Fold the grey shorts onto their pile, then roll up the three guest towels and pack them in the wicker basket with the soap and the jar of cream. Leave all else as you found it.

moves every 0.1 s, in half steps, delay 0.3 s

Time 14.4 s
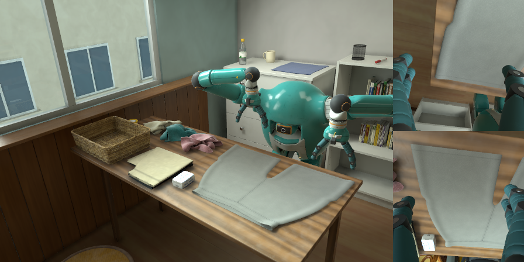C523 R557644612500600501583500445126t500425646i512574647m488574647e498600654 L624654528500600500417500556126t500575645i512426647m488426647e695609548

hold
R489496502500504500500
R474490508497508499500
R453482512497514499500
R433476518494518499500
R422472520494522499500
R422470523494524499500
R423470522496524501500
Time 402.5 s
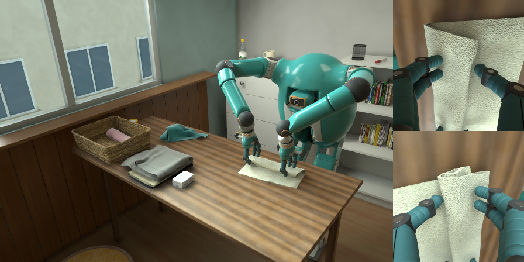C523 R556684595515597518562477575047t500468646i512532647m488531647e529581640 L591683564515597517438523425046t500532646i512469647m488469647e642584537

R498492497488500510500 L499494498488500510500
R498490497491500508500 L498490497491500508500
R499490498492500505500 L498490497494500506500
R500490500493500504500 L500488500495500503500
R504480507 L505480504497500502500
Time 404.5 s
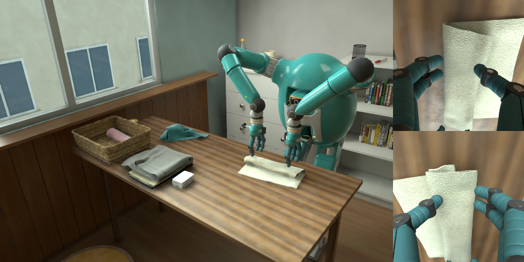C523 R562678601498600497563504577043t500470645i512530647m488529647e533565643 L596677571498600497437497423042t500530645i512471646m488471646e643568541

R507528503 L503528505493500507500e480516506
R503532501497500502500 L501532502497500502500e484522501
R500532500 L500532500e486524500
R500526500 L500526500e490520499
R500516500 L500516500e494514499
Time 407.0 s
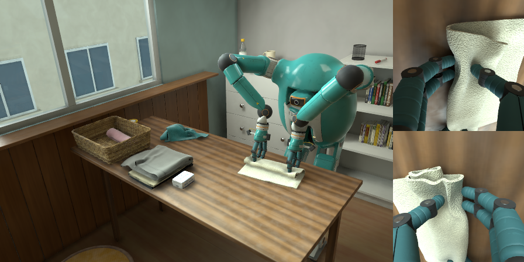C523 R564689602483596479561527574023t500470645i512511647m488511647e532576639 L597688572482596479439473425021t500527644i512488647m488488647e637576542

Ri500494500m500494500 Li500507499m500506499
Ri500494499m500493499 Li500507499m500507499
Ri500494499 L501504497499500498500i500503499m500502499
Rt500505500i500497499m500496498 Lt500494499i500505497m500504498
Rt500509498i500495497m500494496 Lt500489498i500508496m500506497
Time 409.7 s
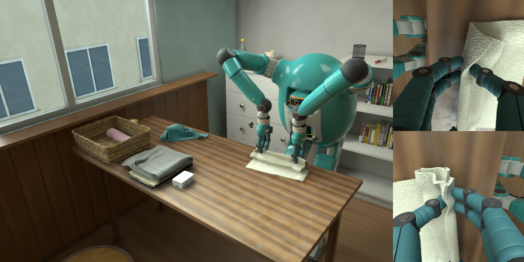C523 R572681613506599509563490577003t500478644i512497645m488498646e530570644 L606680583508599508437511423007t500524645i512499646m488500645e642570541

R488488482527500480500 L490488481527500480500
R488488482527500480500 L488490482527500480500
R488488482527500480500t500507498 L488490482525500479500
R487488480526500481500e510536475 L487492480525500479500
R484494475526500481500e517542465 L485496474526500478500
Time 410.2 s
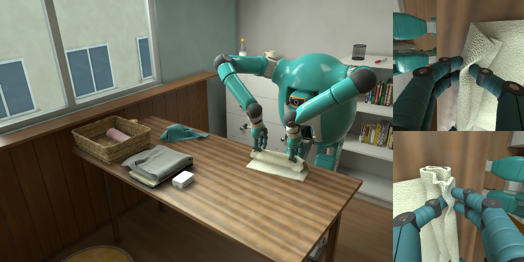C523 R570676609526591533557458570002t500478644i512497645m488498646e527580644 L604676579527591533443542430006t500523644i512499647m488500646e646581536

R480502470527500480500t500507498e523558459 L482504469527500480500
R478506467528500477500e531568453 L480506465527500480500
R477508465525500479500 L481508467525500479500t500492498
R479518468 L483516470
R482528473503500501500 L485524474500500500500
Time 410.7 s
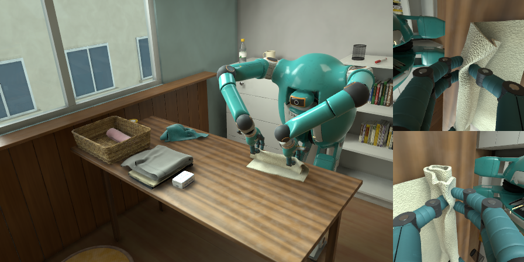C523 R565674602543573553546432557002t500479644i512497645m488498646e532594634 L600675572543573553454569444006t500523644i512499647m488500646e639594538

R485532474496500505500 L486526476495500503500
R486532476494500506500 L487526477493500504500
R489520483 L492518484
hold
hold
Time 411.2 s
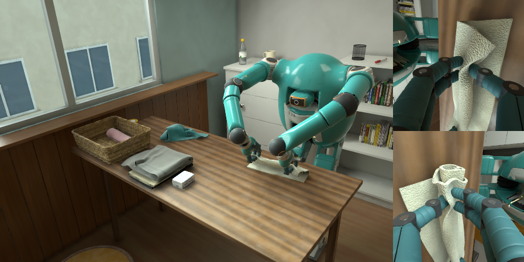C523 R561681594545570556544428554002t500479644i512497645m488499646e539605627 L595681565545569556456572446006t500523644i512499647m488500646e634603541

hold
R497502495487502509500 L500498500488502510500i500509496m500507497
R495502492474502519500t500502499i500505500m500503499e469444523 L497498499474502519500t500496499i500499498m500498499
R495500492469502525500t500494501i500522502m500521502e470434527 L496498498470500524500t500505500i500481500m500480501e527436482
R497504495470500524500t500488501i500529501m500525501e474442526 L496502498470500524500t500510501i500470500m500469501
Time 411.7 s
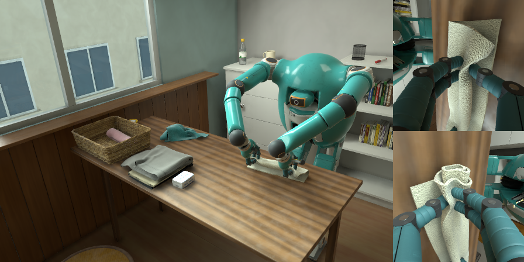C523 R560682593543573553546432557002t500479644i512497645m488499646e538604628 L595682564543573553454568444006t500523644i512499647m488500646e635602541

R496504493469500523500t500487501i500525501m500531500 L497502495470500524500t500511501i500470500m500470500
R496504493469500523500t500492500i500520500m500521499 L497504495472500523500i500482500m500481500
R497500495472500523500t500497500m500511500 L494502494472500523500m500492499
R498502497474500522500e497452514 L497504495473500520500t500501500m500498500
R496502498476500518500 L498504497476500518500
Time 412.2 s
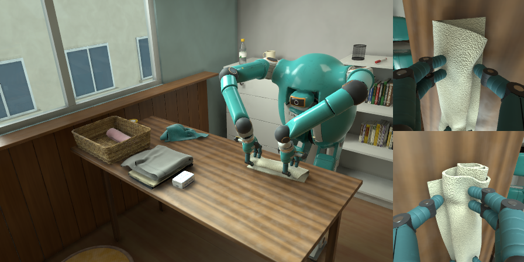C523 R558684591524593529559462571044t500466645i512527647m488530646e531589635 L593682563525592530441538429047t500533645i512469647m488469647e641587537

R498502497479500516500 L499502498479500516500
R498498497483500514500 L497498499483500514500
R498494497484500513500 L498494497484500513500
R498492497486500512500 L498492497488500510500
R498492497489500509500e511474498 L498492497489500509500
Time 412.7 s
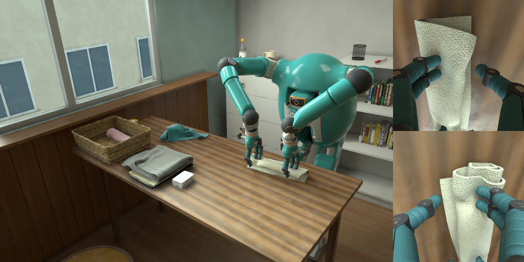C523 R557684589508599509563488577050t500466645i512533647m488534647e531579638 L592683561508599509437512424051t500534645i512467647m488466647e643577538

R497492495492500505500 L498492497493500507500
R498488497493500504500m500499499 L498488497495500503500
R502478503 L502478503497500502500
R508468512 L508468512
R516476521m500501500 L514476517
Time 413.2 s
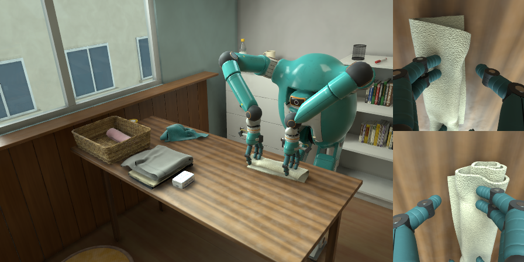C523 R556682588500600500564500577050t500466645i512533647m488533647e533573638 L591681560501600500436501423050t500534645i512467647m488467647e643572540

R522492526 L518490524
R528500535e507480503 L524500530e498482508
R530500538e510478501 L526500533
R521500525 L518500524
L507500510
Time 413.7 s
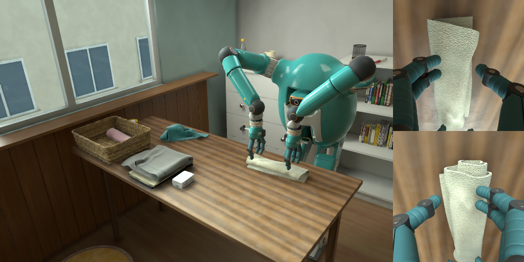C523 R561677594500600500564500577050t500466645i512533647m488533646e533567641 L596676565500600500436499423050t500534645i512467647m488467647e645567541

R500500500
hold
Rt500504500i500496500m500496500 Lt500496500i500504500m500504500
R505500504497500502500t500505500i500495500 L504502502498500501500t500495500i500505500m500505500
R510504508493500504500m500496500 L509504506493500504500t500499500i500501500m500501500
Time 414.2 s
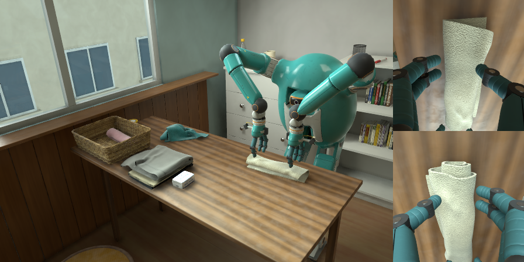C523 R564677597500600500564500577050t500466645i512533647m488533646e534565641 L598676568500600500436500423050t500534645i512467647m488467647e645565542

R514508510491500508500m500498500 L513508508490500507500t500495499i500504499m500504499e494492506
R517514511488500510500t500506499i500495499m500495500e516494485 L514512510488500510500t500499500i500501500m500501500e493498504
R515518509486500512500t500502500i500498500m500499500e506506487 L514520510486500512500t500495499i500504499m500504499e489512502
R513524508486500512500t500499500i500501500e503520486 L509524511488500510500t500492498i500506499m500506499e486520497
R508528504490500507500i500502500 L504530507491500508500t500501500i500500501m500501500e487528494
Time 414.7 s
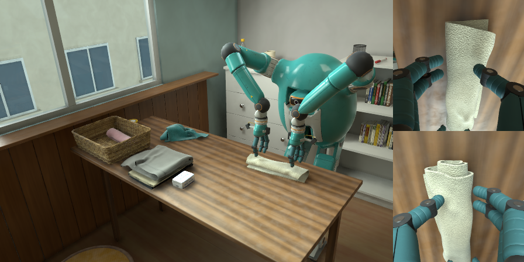C523 R566679599494600493564509577040t500471645i512528647m488528646e537563639 L600678570495600493437491423041t500529645i512471646m488471646e644564543

R506534501493500504500i500501500 L501534502494500506500t500503501i500498501
R502534499 L501534502m500497501
R500528500 L500526500
R498516501 L502516499
Rt500500501 Lt500502501
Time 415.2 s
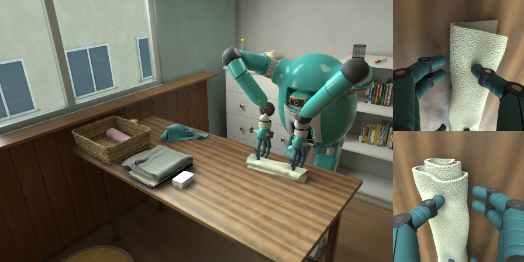C523 R568686600488598485562519576040t500471645i512528646m488528646e537570635 L601686571488598486438481424038t500528645i512472647m488473646e640571542

hold
R500506500
Rt500503500i500496500m500497500 L499506498t500497501i500505500m500504500
R498510501502498499500t500504500i500495500m500496500 L498508497499500498500t500496501m500505500
R497512499 L499510496t500496500i500505500m500505500
R497510499500500500500t500499500i500495500m500496500 L501510497499500498500t500495500i500505500m500505500
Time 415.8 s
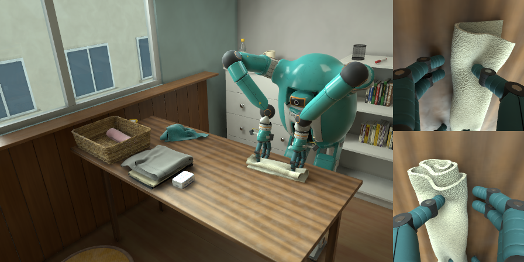C523 R568688600487598485563520575039t500472645i512527646m488528646e537572634 L601687571487598485438480424038t500527645i512473647m488473647e640573541

R498510501498500501500i500495500m500496500 L501510497497500499500t500500501i500505500m500505500
R498510501498500501500i500495500m500496500 L501510497498500501500t500501501i500505500m500505500
R497508499498500501500t500498501i500495500m500496500 L501510497498500501500i500506500m500505500
R496508498498500501500t500498501i500495500m500496500 L501508497498500501500i500506500m500505500
R496508498498500501500i500495500m500496500 L499508496498500501500i500506500m500505500
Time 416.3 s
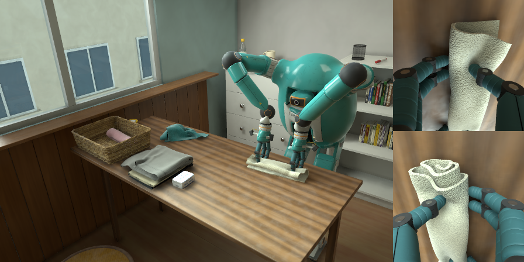C523 R568688600486597482562523575031t500473644i512520646m488522646e536573634 L601687570485597482438477425026t500524645i512480647m488480647e639574542

R496508498498500504500i500495500m500496500 L498508494497500502500i500506500m500505500
R496508498498500504500i500495500m500496500 L498508494495498503500i500507499m500506499e490506507
R496508498495500503500i500495500m500496501 L497508495495500503500t500501500i500507499m500506499e492506503
R495506496495500503500i500494499m500495500 L497508495495500503500i500507499m500506500e494510502
R496508498496500505500t500498501i500494500m500495500 L499510496493500504500i500507499m500505500
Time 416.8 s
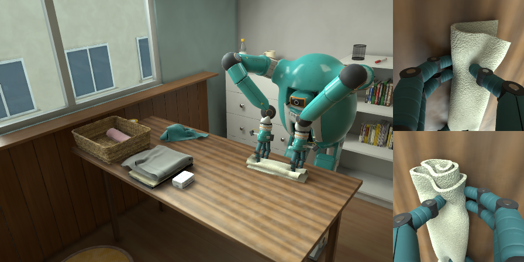C523 R567689599483596478561528574026t500473644i512514647m488517646e536574634 L600688570482596478439472426022t500525645i512486648m488486647e638575542

R495506496494500506500i500494500m500494500 L498506494493500504500t500501500i500507499m500505500
Rt500499501i500494500m500494500 L499508496496500501500i500507499m500507499
R497506499498500501500i500493499m500494499 Li500507499
Ri500492499m500493499 Lt500499500i500507499m500506499
R497504499i500492499m500494499 Lt500499500i500507499m500506499
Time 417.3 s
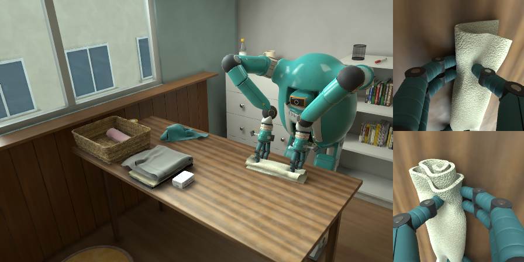C523 R567689599478594473559534573024t500469645i512509648m488511647e536576634 L600688569478594473440465428021t500529645i512491647m488492647e637577542

Rt500501500m500494500 Lt500499500m500506500
Rt500501500m500494500 Lt500495499i500504498m500503498
Ri500496498m500498499 Lt500489498i500507497m500506497
Rt500507499i500493497m500496498 Lt500485496i500509495m500508495
Rt500512497i500491495m500494496
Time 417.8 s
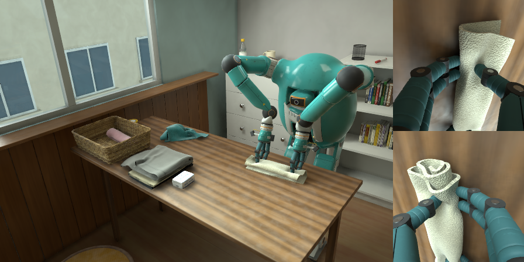C523 R567689599478594472559535573021t500466646i512504648m488505648e535577634 L600688569478594472440465428019t500532646i512496647m488496647e637577542

Rt500515497i500490495m500492496 Lt500487497
Lm500505498
Rt500512497
hold
hold
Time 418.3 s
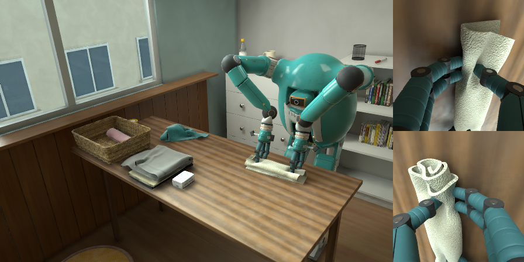C523 R567689598478594472559535573013t500469645i512499645m488500644e535577634 L600688569478594472440465428014t500530645i512499645m488499645e637577542

R498498501 L502498499
R499486503 L502486499
R504484509507500496500 L506482506505500497500
R510488519512500492500t500511498 L512488518512500492500
R515494526515502490500 L516494528515500490500
R516496528516502487500 L517494530516500487500m500506497e501484504
R516496528516500487500i500493497m500496498 L517496530516500487500t500490497e499482506
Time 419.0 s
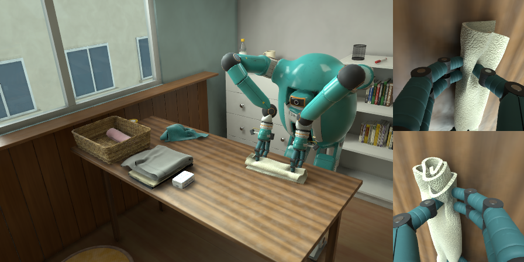C523 R567686600480595475560532574012t500470645i512498645m488499644e536573635 L601685570480595475440467427012t500528645i512499645m488499645e639574542

R516496528517500489500t500510497 L517496530516498487500i500507497e499486506
R518494527517500489500m500495498 L516496528516498487500e503488501
R518498527516500487500 L518498527517500489500e504494499
R507494517519500485500 L511494517519500485500
R496488501526500481500e483504518 L499488498525500479500
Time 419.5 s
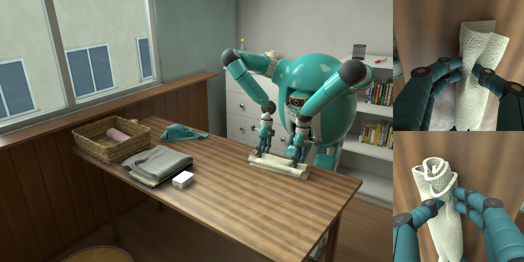C523 R572685607490599489563515576011t500471645i512499646m488500645e536569636 L605684578491599488438485423011t500527645i512498646m488499645e639570543

R489486490531502477500t500510498e467524526 L490486488529500479500
R488486489531502477500e470534520 L487484487531500477500
R488484486528500477500e479534512 L488484486529500479500
R490492488528500477500 L491492487529500479500
R488488486526500478500 L487490484527500480500
